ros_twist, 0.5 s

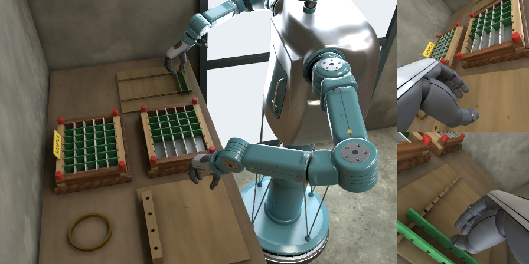R 461 -334 77, 0 0 -100, 99 13 0, 12, tips 15 34 124, 21 60 126, 4 61 125. L 413 333 138, 0 0 -100, -74 68 0, 33, tips 15 -23 124, 21 -71 125, 4 -71 126. Base. Camera 507 1091 1065, -7 -72 -69, -100 10 0

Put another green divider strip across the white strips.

right_twist: {linear: {x: 0.000, y: -0.001, z: -0.015}, angular: {x: 0.00, y: 0.00, z: 0.00}}
right_gripper: {position: 0.012}
right_thumb: {thumb_x: 0.000, thumb_y: 0.000, thumb_z: 0.000}
right_index: {index_x: 0.000, index_y: 0.000, index_z: 0.000}
right_middle: {middle_x: 0.000, middle_y: 0.000, middle_z: 0.000}
left_twist: {linear: {x: 0.000, y: 0.000, z: 0.000}, angular: {x: 0.00, y: 0.00, z: 0.00}}
left_gripper: {position: 0.034}
left_thumb: {thumb_x: 0.000, thumb_y: 0.000, thumb_z: 0.000}
left_index: {index_x: 0.000, index_y: 0.000, index_z: 0.000}
left_middle: {middle_x: 0.000, middle_y: 0.000, middle_z: 0.000}
cmd_vel: {linear: {x: 0.000, y: 0.000}, angular: {z: 0.000}}
